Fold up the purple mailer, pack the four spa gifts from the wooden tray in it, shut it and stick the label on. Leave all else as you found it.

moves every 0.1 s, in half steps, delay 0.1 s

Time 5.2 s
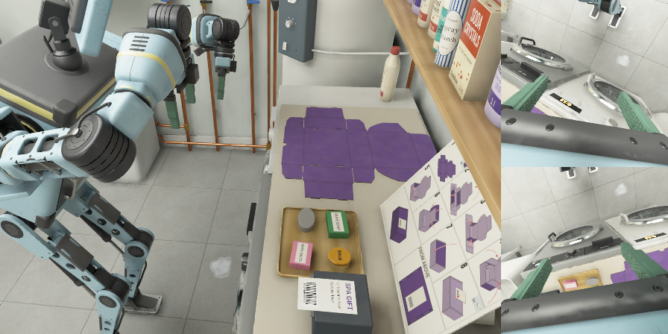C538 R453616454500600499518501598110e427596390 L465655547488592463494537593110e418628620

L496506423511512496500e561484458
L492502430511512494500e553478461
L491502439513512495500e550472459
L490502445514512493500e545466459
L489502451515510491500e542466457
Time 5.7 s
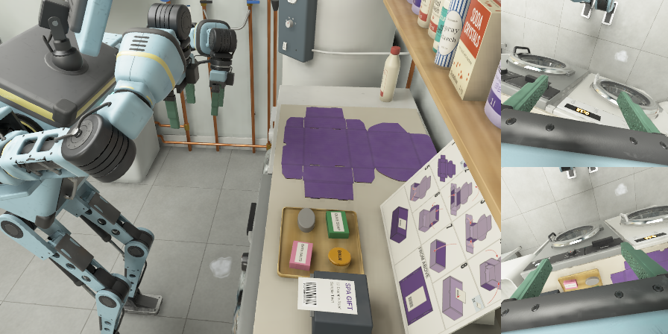C538 R453616454500600499518501598110e427596390 L463656528487596475507526596110e434624608

L490500460515508491500e532462464
L493500468515506491500e527458464
L495502473515506491500e524462467
L494502480512506492500e520466470
L494498484512504492500e514468474
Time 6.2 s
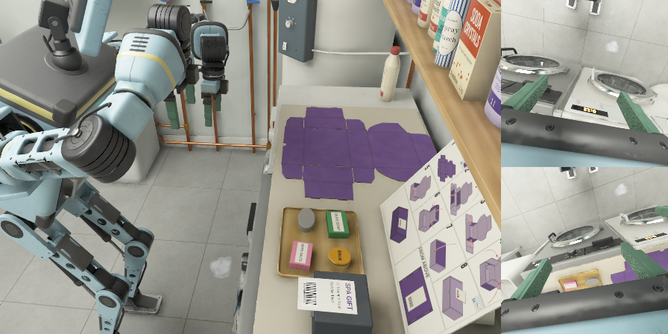C538 R453617454500600499518501598110e427596390 L461657518493599490515511598110e443614598

L494500489512502492500e513474477
Re497496497 L498500490510502493500e509474480
L499502493507502494500e506478483
L500502496504502495500
L501498498503500497500
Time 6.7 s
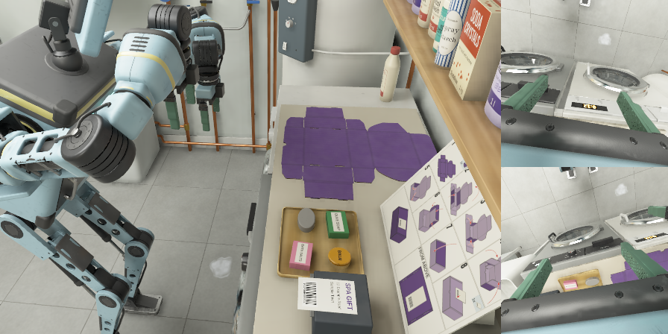C538 R453617454500600499518501598110e427596390 L460657516499600499518501598110e446606592

L500498500503500499500
L500500500
hold
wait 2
B501501500
B504504501
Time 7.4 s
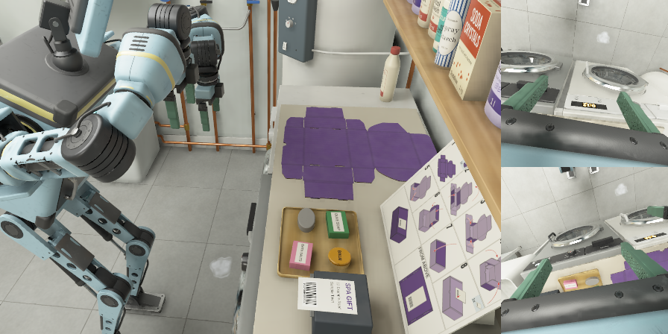C538 R453617454500600499518501598110e427596390 L460657516500600500518500598110e446605591

B510510502
B515515503
B520520504
B525525505
B529529506
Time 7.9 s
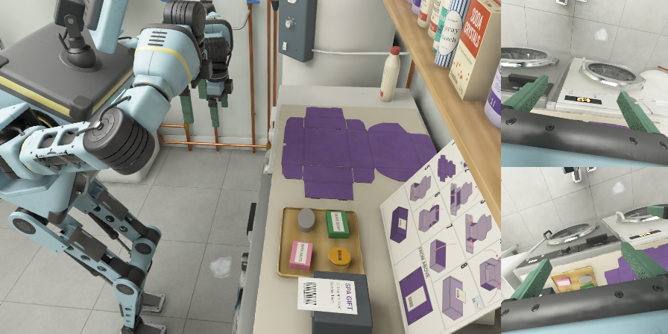C538 R462617461500600499517500599110e435596395 L468657523500600500517500599110e452605597

B532532507
B534534507
B535536507
B536536507
B536536507
